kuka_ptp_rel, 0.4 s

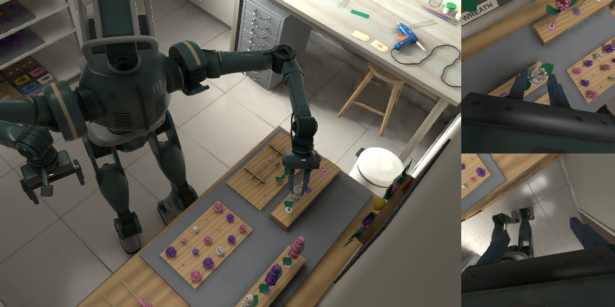R joints -2 122 30 117 -49 97 -141, 313 -314 385, 0 0 -100, 0 -100 0, 110. L joints 100 71 -100 97 -85 58 -3, 545 352 212, 46 -25 -85, -47 -88 0, 36. Torso joints 378. Base. Camera 980 -279 1369, -46 35 -82, 51 85 8

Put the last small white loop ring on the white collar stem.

R: PTP_REL {A1 -0.06, A2 0.03, A3 0.01, A4 -0.04, A5 0.00, A6 -0.02, A7 -0.03}
L: PTP_REL {A1 3.47, A2 4.47, A3 2.63, A4 6.98, A5 -0.21, A6 5.59, A7 3.31}
